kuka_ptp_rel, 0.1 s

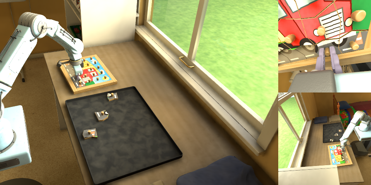R joints -44 51 -4 86 -8 50 26, 503 388 801, 0 0 -100, -2 -100 0, 13. Torso joints 469. Base. Camera 254 -912 1689, 37 70 -61, 91 -41 7

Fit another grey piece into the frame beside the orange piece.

PTP_REL {A1 0.03, A2 -0.01, A3 0.03, A4 0.03, A5 -0.02, A6 -0.03, A7 -0.07}
GRIP(24.9)
